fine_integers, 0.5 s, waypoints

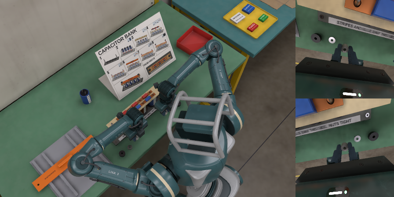R 298 -89 52, -1 -1 -100, 2 -100 1, 21. L 298 110 51, 0 2 -100, 1 -100 -2, 21. Base. Camera -191 476 1394, 39 -35 -85, -69 -72 -1
29789,-8908,5202,31304,369,-123,2080,29789,11013,5090,-31247,-227,25,2082,0,0,0

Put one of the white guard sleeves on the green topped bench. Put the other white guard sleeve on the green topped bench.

29751,-8878,1456,31334,380,-105,0,29762,10971,1472,-31311,-129,-47,0,-20,-18,-1
